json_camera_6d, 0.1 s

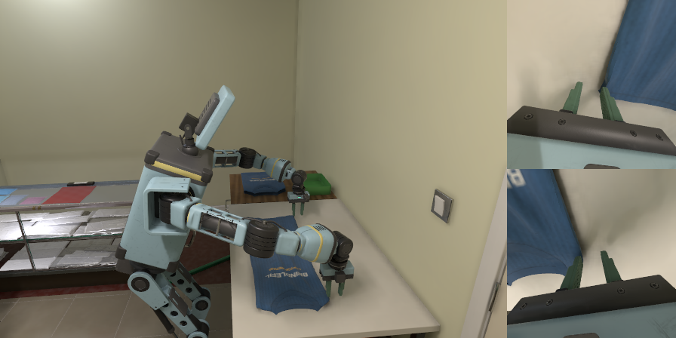R 298 454 1185, 0 94 35, 99 -4 10, 34. L 243 242 1767, 1 94 33, -99 4 -10, 34. Base. Camera 875, -1 -94 -34
{"right": {"position": [0.298, 0.454, 1.185], "rotation": [-0.106, -0.344, 0.933, 0.994, -0.041, 0.098], "gripper": 0.034}, "left": {"position": [0.243, 0.242, 1.767], "rotation": [0.108, 0.327, -0.939, -0.994, 0.042, -0.100], "gripper": 0.034}, "base": [0.000, 0.000, 0.000]}

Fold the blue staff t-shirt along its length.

{"right": {"position": [0.299, 0.426, 1.174], "rotation": [-0.106, -0.344, 0.933, 0.994, -0.049, 0.095], "gripper": 0.038}, "left": {"position": [0.243, 0.214, 1.756], "rotation": [0.107, 0.330, -0.938, -0.994, 0.048, -0.096], "gripper": 0.038}, "base": [0.000, 0.000, 0.000]}
